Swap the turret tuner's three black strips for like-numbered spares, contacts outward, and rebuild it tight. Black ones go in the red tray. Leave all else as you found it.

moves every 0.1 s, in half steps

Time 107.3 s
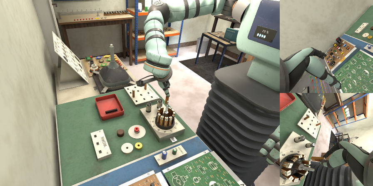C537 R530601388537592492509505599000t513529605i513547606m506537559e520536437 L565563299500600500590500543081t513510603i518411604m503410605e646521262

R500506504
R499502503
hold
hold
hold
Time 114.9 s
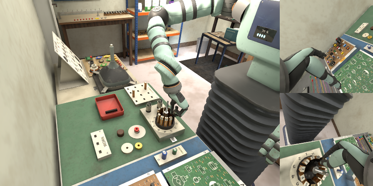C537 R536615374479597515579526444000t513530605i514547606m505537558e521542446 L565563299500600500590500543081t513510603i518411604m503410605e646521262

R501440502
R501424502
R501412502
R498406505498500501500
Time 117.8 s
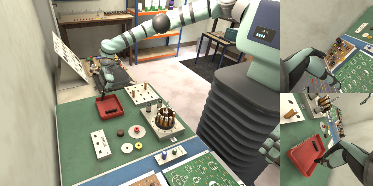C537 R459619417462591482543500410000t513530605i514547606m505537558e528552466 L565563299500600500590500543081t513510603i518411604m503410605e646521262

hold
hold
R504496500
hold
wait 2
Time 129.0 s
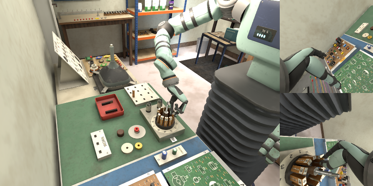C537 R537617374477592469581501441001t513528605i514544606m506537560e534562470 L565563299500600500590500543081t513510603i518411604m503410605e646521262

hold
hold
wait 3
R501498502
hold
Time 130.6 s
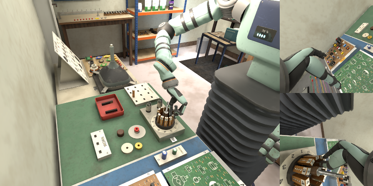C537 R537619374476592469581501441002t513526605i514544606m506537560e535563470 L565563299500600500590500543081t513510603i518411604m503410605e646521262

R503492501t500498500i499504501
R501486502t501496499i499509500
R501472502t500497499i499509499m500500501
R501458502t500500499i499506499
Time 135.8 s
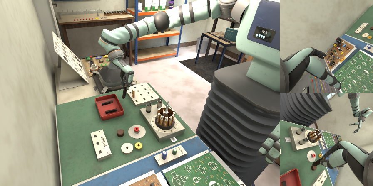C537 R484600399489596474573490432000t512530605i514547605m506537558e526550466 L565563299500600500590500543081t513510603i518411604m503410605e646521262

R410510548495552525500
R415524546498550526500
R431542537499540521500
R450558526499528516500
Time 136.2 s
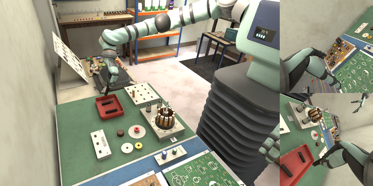C537 R466607408467592479548498412000t512530605i514547605m506537558e529553471 L565563299500600500590500543081t513510603i518411604m503410605e646521262

R472562515501518511500
R489556505501510506500
R498540501t501506498m500500499
R502524499
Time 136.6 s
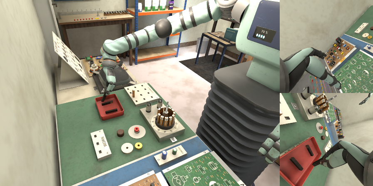C537 R463618409462591482542500409000t513530605i514547605m506537558e531559467 L565563299500600500590500543081t513510603i518411604m503410605e646521262

R504512500
R503506501
hold
hold
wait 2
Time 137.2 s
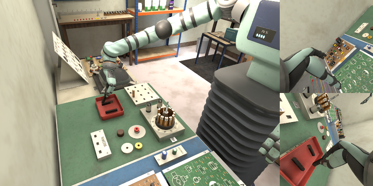C537 R463619409462591482542500409000t513530604i514547605m506537558e531560466 L565563299500600500590500543081t513510603i518411604m503410605e646521262

hold
R504496500
hold
hold
hold
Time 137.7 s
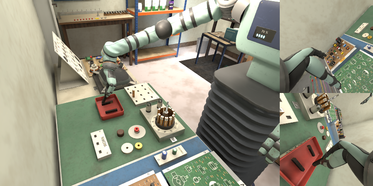C537 R463619409462591482542500409000t513530604i514547605m506537558e531560466 L565563299500600500590500543081t513510603i518411604m503410605e646521262

R503506501
R504518500
R504528498
R504530498
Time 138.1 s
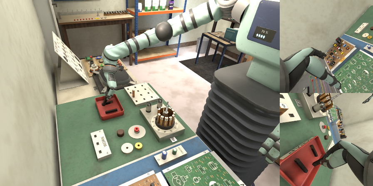C537 R463624409462591482543500409000t513530604i514547605m506537558e531561464 L565563299500600500590500543081t513510603i518411604m503410605e646521262

R505522502
R509516504
R521518510
R530522514e514508522
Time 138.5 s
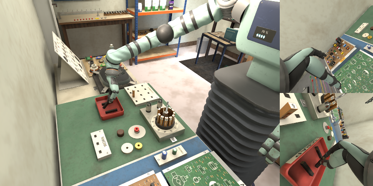C537 R466629410462591482542500409000t513530604i514547605m506537558e533564464 L565563299500600500590500543081t513510603i518411604m503410605e646521262

R527528513
R521528510
R514526506
R508518503
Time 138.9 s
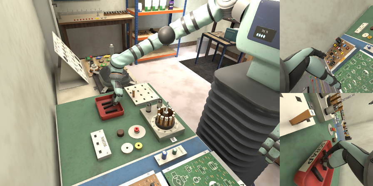C537 R470636412462590482542500409000t513530604i514547605m506537558e536567466 L565563299500600500590500543081t513510603i518411604m503410605e646521262

R505508502
hold
hold
R503498501t501504499i500497499
Rt500501500i500499500
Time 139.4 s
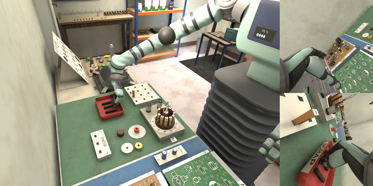C537 R470637412462590482542500409000t513530604i513547606m506537558e536567466 L565563299500600500590500543081t513510603i518411604m503410605e646521262

Rt500499500i500501500
Rt500499500i500501500
R503494501t500498500i500502500
R503490501t500497500i500502500
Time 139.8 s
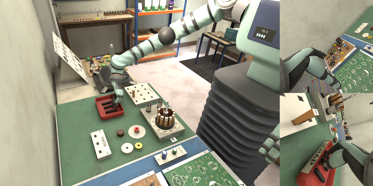C537 R470637412462591482542500409002t512529605i513549606m506537558e536567466 L565563299500600500590500543081t513510603i518411604m503410605e646521262

R501484502t500496500i499504500
R500476500t500497500i499504500m500500502
R503464501
R505452502500498500500
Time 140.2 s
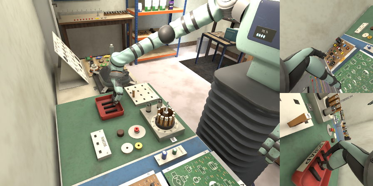C537 R470632412462591482542500409007t512525605i513553606m506537559e536565469 L565563299500600500590500543081t513510603i518411604m503410605e646521262

R511428508500484500500t500499500i500502500m500500502
R519410515502464499500
R531428525504442500500
R539460532504422500500m499500501
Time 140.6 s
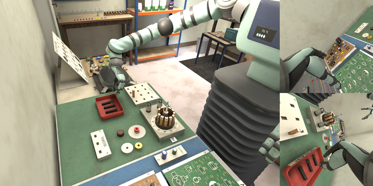C537 R474617415467591475564502423009t512524604i513554606m506537561e534558475 L565563299500600500590500543081t513510603i518411604m503410605e646521262

R542482534504412500500
R545492535505410502500m500500501e477480469
R546496537505410504500e478482475
R545498535505410504500
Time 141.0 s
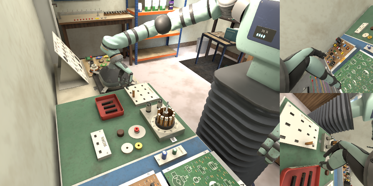C537 R484615422486591462597506478009t512524605i513555606m505537562e530554471 L565563299500600500590500543081t513510603i518411604m503410605e646521262

R543498532504416503500
R539498527504424503500
R532508522502440504500
R522518516501460502500
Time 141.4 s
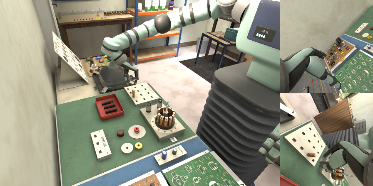C537 R492616428505592461594509533009t512524605i513555606m506537562e529553470 L565563299500600500590500543081t513510603i518411604m503410605e646521262

R514522509502478499500
R506520504
R503512501
R502504499
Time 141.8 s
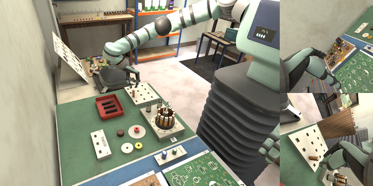C537 R494620429509592463590508542009t512524605i513555606m506537562e530556468 L565563299500600500590500543081t513510603i518411604m503410605e646521262

hold
hold
R501508502
R499520503498498501500
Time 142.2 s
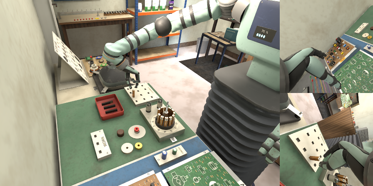C537 R494622429509592463591508542009t512524605i513555606m506537562e530557467 L565563299500600500590500543081t513510603i518411604m503410605e646521262

R501522502
R503518501t500503500i500496500
R504510503t500505500i500494500
R503504501i501493500
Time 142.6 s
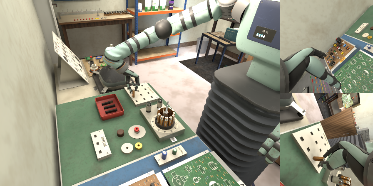C537 R494626430509592462590509543005t512527605i513552606m506537562e530559465 L565563299500600500590500543081t513510603i518411604m503410605e646521262

Rt500505500i501493500
Rt500505500i501493499
Rt500501500i500496499
Rt501503499i501496498m500500499
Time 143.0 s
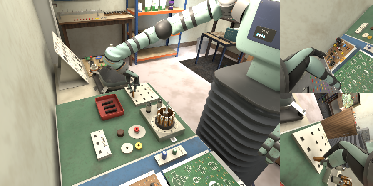C537 R494626430509592462590509543000t512529605i513547606m506537562e530559465 L565563299500600500590500543081t513510603i518411604m503410605e646521262

Rm500500498
hold
Rt500503499i500497499m500500498
hold
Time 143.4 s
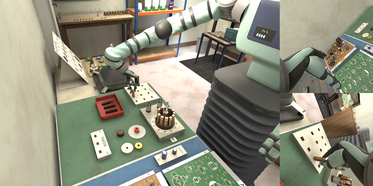C537 R494627429509592462590509543000t513529605i514547606m506537560e530559465 L565563299500600500590500543081t513510603i518411604m503410605e646521262

hold
R503492501
R503484501
R503472501
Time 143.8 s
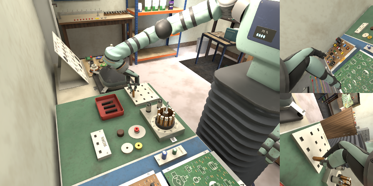C537 R494626430509592462590509542000t512529605i513547606m506537559e530559465 L565563299500600500590500543081t513510603i518411604m503410605e646521262

R501456502
R501434502
R503416501500502500500
R504402495500510500500
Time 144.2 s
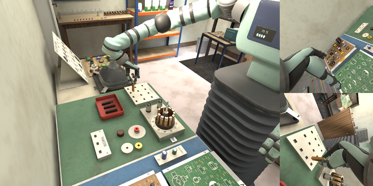C537 R494612430508592462590509542000t512529605i513547606m506537559e529551472 L565563299500600500590500543081t513510603i518411604m503410605e646521262

R509394491499520498500
R514400484499538498500
R519414475499556498500
R523440466499570498500
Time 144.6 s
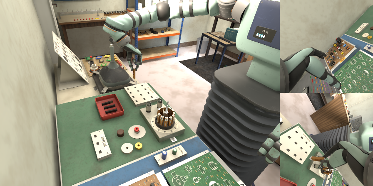C537 R496592426497592462598509516000t512529605i513547606m506537559e530540481 L565563299500600500590500543081t513510603i518411604m503410605e646521262

R526464462499578498500
R525482460498584496500
R526492458496588497500e533494546
R526496458497588499500
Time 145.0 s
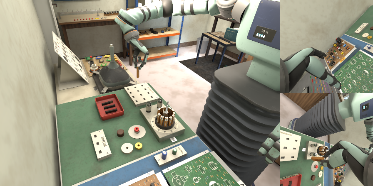C537 R500587417477593470589508456000t512529605i513547606m506537559e536538492 L565563299500600500590500543081t513510603i518411604m503410605e646521262

R526498458498586501500
R525498456498588501500
R525498456497588499500
R525498456496586500500
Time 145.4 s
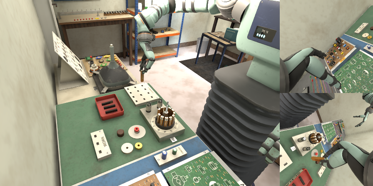C537 R505587409464593491544509411000t512529605i513547606m506537559e540534497 L565563299500600500590500543081t513510603i518411604m503410605e645521262

R524498454496586502500
R523496452496586502500
R521494453496586502500
R521496453498588501500
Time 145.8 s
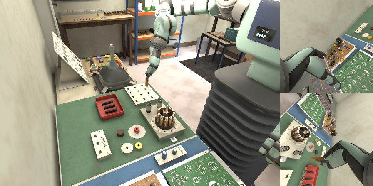C537 R510587400465593514481508402000t512529605i513547606m506537559e535541490 L565563299500600500590500543081t513510603i518411604m503410605e645521262

R520496456498588501500
R520496456498588501500
R521496458498588501500
R521496458501586502500
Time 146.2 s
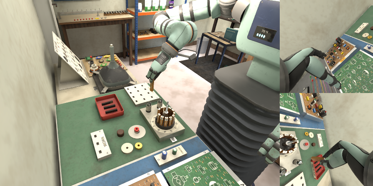C537 R514587391480593531425506434000t512529605i513547606m506537559e527551466 L565563299500600500590500543081t513510603i518411604m503410605e645521262

R522498455501584502500e458452366
R520498456501582502500e453380369
R516498465501580502500e470358376
R511514477500564500500e494406404
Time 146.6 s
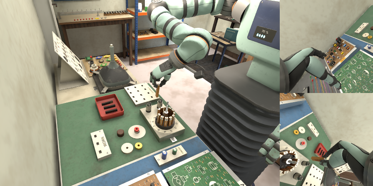C537 R519588382501592538401505489000t512529605i513547606m506537559e519531438 L565563299500600500590500543081t513510603i518411604m503410605e645521262

R509534486498542501500e506464436
R504544495498520501500e507502465
R501544502
R502538504
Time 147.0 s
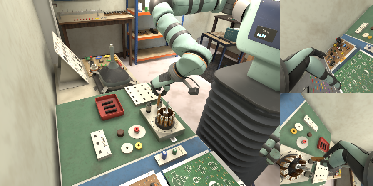C537 R520596380508592537401505509000t512529605i513547606m506537559e520529429 L565563299500600500590500543081t513510603i518411604m503410605e645521262

R504528503
R503516501
R501506502
R501502502
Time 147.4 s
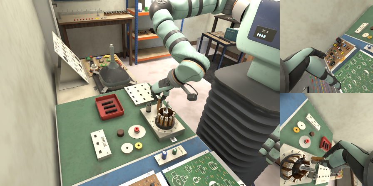C537 R520602380508593537401505509000t512529605i513547606m506537559e521532428 L565563299500600500590500543081t513510603i518411604m503410605e646521262

hold
hold
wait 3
R500498504
hold
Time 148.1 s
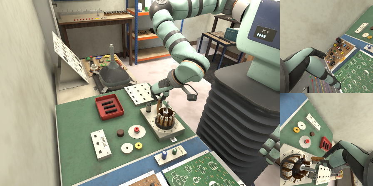C537 R520602380508593537400505509000t512529605i513547606m506537559e521533429 L565563299500600500590500543081t513510603i518411604m503410605e646521262

hold
hold
R501506502500508496500
R503514501501512493500
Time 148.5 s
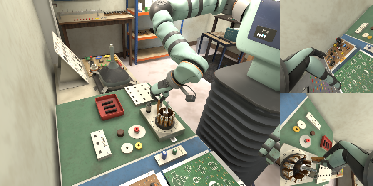C537 R520603380510592537401506511000t512529605i513547606m506537559e521533429 L565563299500600500590500543081t513510603i518411604m503410605e646521262

R503526501502508495500
R503538501
R501540502
R501534502
